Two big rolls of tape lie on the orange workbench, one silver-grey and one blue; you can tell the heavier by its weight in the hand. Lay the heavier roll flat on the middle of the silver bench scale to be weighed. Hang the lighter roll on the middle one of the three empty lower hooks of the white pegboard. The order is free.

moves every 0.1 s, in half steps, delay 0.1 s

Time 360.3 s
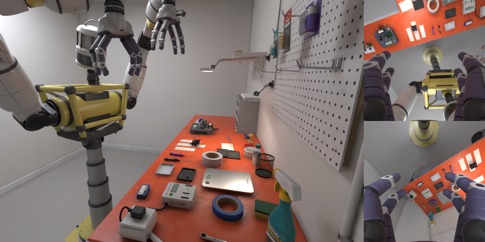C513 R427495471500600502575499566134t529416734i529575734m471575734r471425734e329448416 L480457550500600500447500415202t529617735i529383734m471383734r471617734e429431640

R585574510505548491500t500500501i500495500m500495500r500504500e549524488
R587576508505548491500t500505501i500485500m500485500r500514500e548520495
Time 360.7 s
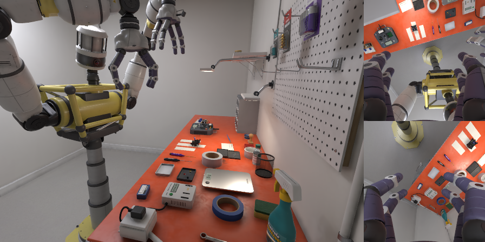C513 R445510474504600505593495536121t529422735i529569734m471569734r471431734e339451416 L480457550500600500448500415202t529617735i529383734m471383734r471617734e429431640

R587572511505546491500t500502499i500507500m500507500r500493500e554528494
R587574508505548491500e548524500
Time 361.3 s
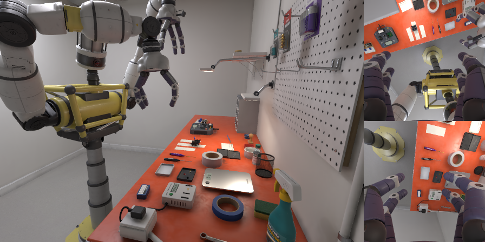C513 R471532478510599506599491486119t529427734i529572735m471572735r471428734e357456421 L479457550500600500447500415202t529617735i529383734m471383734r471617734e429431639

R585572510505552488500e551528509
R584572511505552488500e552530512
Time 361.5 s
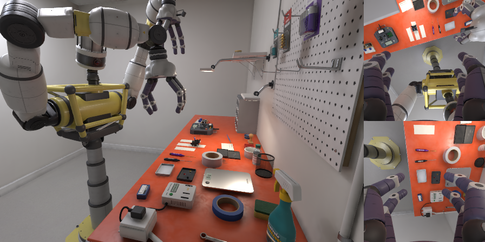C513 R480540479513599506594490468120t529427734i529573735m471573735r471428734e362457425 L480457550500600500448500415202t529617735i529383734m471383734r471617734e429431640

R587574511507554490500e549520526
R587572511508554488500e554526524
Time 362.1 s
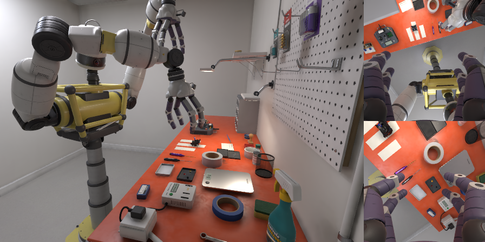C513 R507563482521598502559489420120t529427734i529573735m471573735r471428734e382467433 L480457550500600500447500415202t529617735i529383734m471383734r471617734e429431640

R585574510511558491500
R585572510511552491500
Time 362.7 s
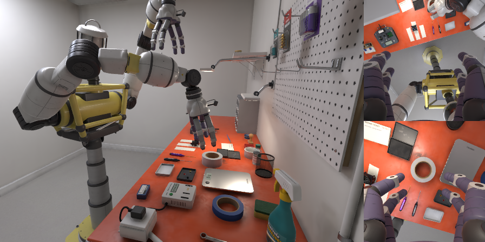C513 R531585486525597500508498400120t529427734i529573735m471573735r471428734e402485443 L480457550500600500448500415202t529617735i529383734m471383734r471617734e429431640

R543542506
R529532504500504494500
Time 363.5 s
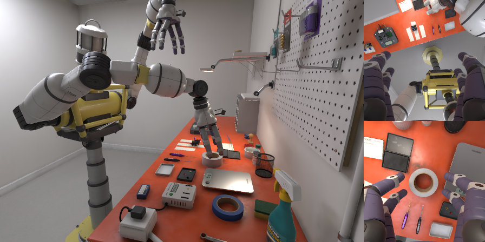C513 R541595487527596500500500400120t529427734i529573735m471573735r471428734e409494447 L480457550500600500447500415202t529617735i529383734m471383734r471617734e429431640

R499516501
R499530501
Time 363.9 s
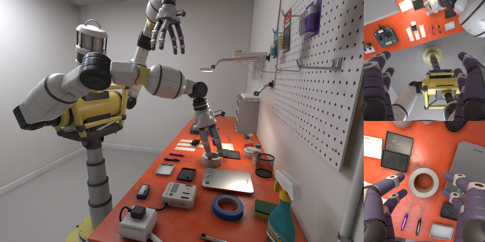C513 R541598487527596500500500400120t529427734i529573735m471573735r471428734e410495447 L479457550500600500448500415202t529617735i529383734m471383734r471617734e429431640

R500546500t500506500i500494500m500494500r500506500e507514501
R501532501t500512500i500488500m500488500r500512500
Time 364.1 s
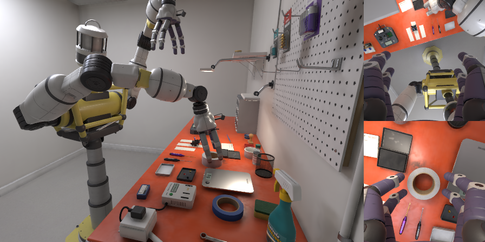C513 R541604487527596500500500400120t529427734i529573735m471573735r471428734e410497447 L480457550500600500447500415202t529617735i529383734m471383734r471617734e429431640

R499520501t500512500i500488500m500488500r500512500
R500510500t500511500i500488500m500488500r500512500
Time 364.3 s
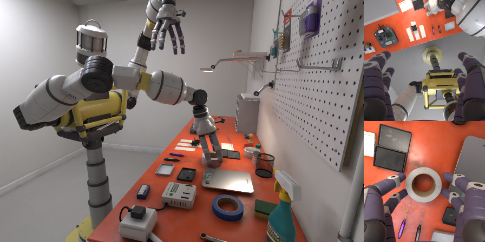C513 R541607487527596500500500400108t529434734i529567735m471567735r471433734e411498447 L480457550500600500447500415202t529617735i529383734m471383734r471617734e429431640

Rt500502500i500496500m500496500r500504500
Rt500508499i500487498m500486498r500514498
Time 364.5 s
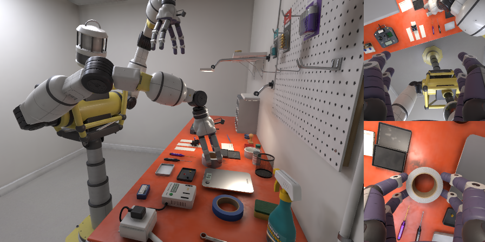C513 R541608488528596500500500400096t529440735i529561735m471561735r471439735e411498447 L479457550500600500447500415202t529617735i529383734m471383734r471617734e429431639

R500502500t500516497i500476496m500475496r500525496
R500500500t500518497i500474495m500473495r500527495
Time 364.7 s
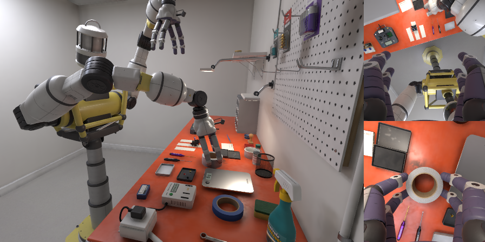C513 R541608487528596500500500400095t529440734i529560735m471560735r471440734e411498447 L479457550500600500447500415202t529617735i529383734m471383734r471617734e429431640

R500494500
R500486500t500516497
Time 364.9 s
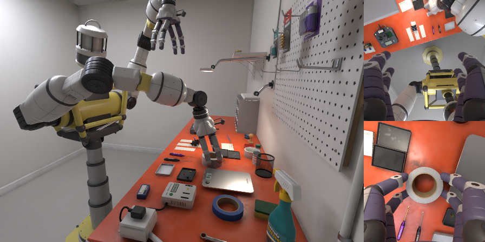C513 R541608487527596500500500400092t530441734i529559734m471559734r471441734e411499447 L480457550500600500447500415202t529617735i529383734m471383734r471617734e429431640

R501470493
R503456484
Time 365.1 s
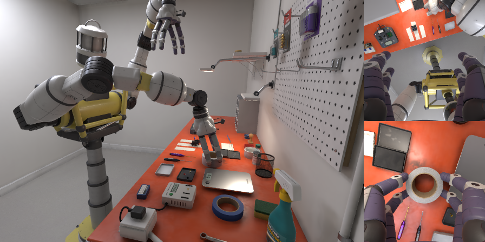C513 R541607487528596500500500400092t530441734i529559734m471559734r471441734e411498447 L480458550500600500448500415202t529617735i529383734m471383734r471617734e429431640

R508450467
R513454453500502500500e494494489
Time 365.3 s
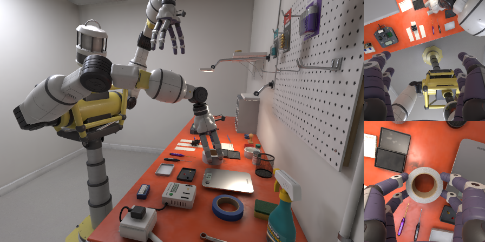C513 R542602485528596500501500400092t530441734i529559734m471559734r471441734e410497446 L479457550500600500448500415202t529617735i529383734m471383734r471617734e429431640

R518462433500506500500e495498488
R520470421500510500500e500518476
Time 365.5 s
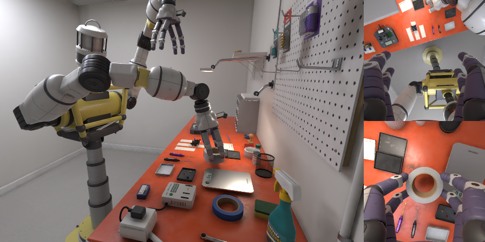C513 R543598480528596499500500400092t530441734i529559734m471559734r471441734e409496445 L480457550500600500447500415202t529617735i529383734m471383734r471617734e429431640

R524482408500514500500e503536467
R527492398500518500500e506538473
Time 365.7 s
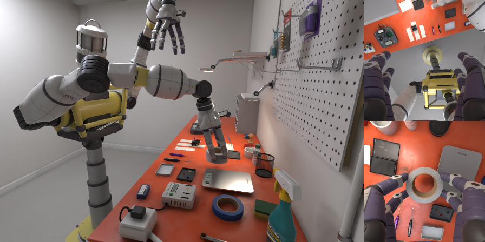C513 R545595471527596499496500400092t530441734i529559734m471559734r471441734e409498443 L479457550500600500448500415202t529617735i529383734m471383734r471617734e429431640

R529500394500518500500e508536483
R527502398499516499500e508530491
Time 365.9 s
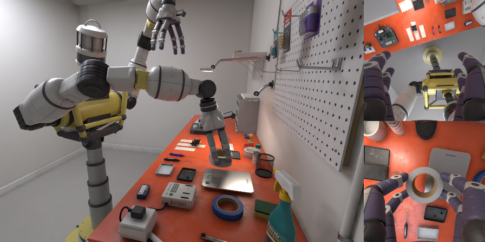C513 R548595460527596498489501401092t530441734i529559734m471559734r471441734e410502440 L480457550500600500447500415202t529617735i529383734m471383734r471617734e429431640

R522508412499512499500e510530495
R522510425497510497500e510526498
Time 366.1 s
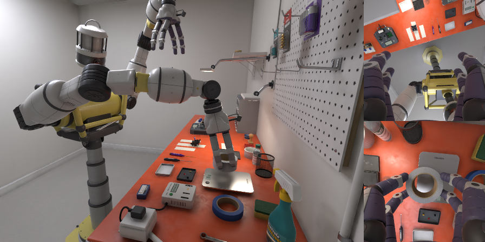C513 R551595450526596497485501401092t530441734i529559734m471559734r471441734e411506439 L479457550500600500447500415202t529617735i529383734m471383734r471617734e429431640

R517514440e510524498
R513518458e506520497
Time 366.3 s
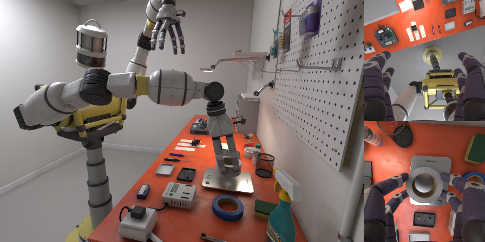C513 R553596442526596496482501402092t530441734i529559734m471559734r471441734e413510438 L480457550500600500447500415202t529617735i529383734m471383734r471617734e429431640

R509518475e503512497
R505514488
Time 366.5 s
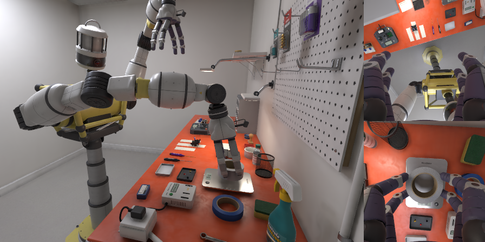C513 R554598438527596496481501402092t530441734i529559734m471559734r471441734e413513438 L480457550500600500447500415202t529617735i529383734m471383734r471617734e429431640

hold
hold
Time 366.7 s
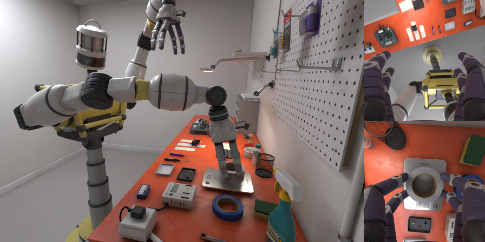C513 R554600437527596496481501402092t530441734i529559734m471559734r471441734e414514438 L480458550500600500448500415202t529617735i529383734m471383734r471617734e429431640

hold
R500500500
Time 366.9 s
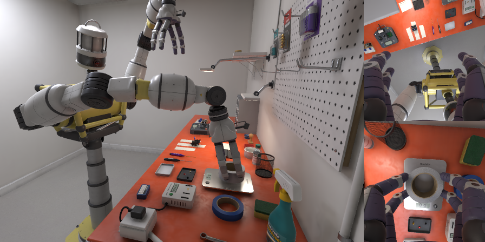C513 R554600438527596495481500402092t530441734i529559734m471559734r471441734e414514438 L480457550500600500448500415202t529617735i529383734m471383734r471617734e429431640

R500500500500502500500
hold
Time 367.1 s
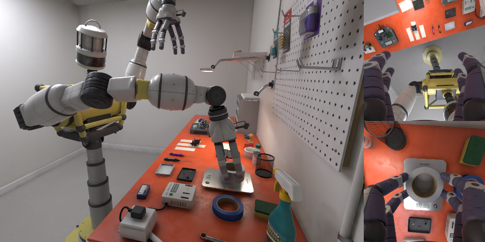C513 R554600438527596495481500402092t530441734i529559734m471559734r471441734e414514438 L480457550500600500447500415202t529617735i529383734m471383734r471617734e429431640

R500500500
R500504500
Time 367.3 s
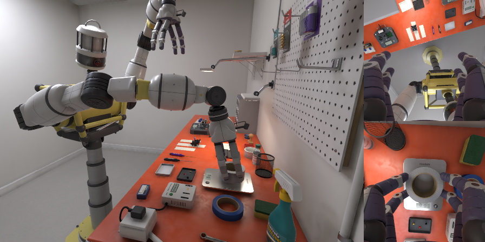C513 R554600438527596495480500402092t530441734i529559734m471559734r471441734e414514438 L480457550500600500447500415202t529617735i529383734m471383734r471617734e429431639

R500510500
R500514503
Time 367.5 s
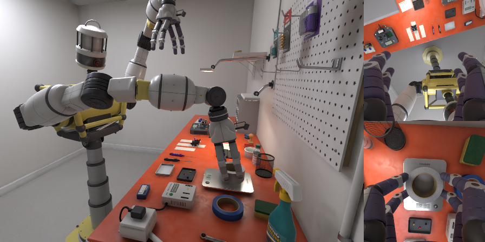C513 R554601438527596495480500402092t530441734i529559734m471559734r471441734e414514438 L480457550500600500447500415202t529617735i529383734m471383734r471617734e429431640

R500514503
R501512501
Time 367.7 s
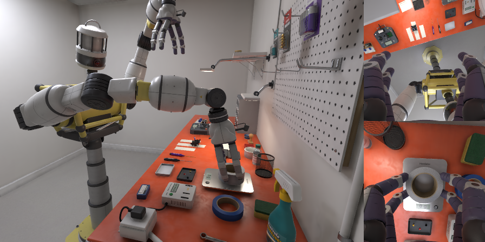C513 R554602438527596495480500402092t530441734i529559734m471559734r471441734e414515438 L480457550500600500448500415202t529617735i529383734m471383734r471617734e429431640

R501508499t500508499i500487498m500487498r500513498
R500506500t500501500i500499500m500499500r500501500
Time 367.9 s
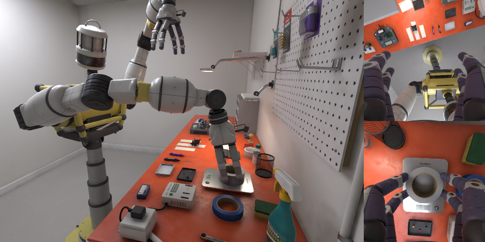C513 R554604438527596495480500402092t530441734i529559734m471559734r471441734e414515437 L480457550500600500448500415202t529617735i529383734m471383734r471617734e429431640

Rt500498500i500502500m500502500r500498500
Rt500496500i500504500m500504500r500496500
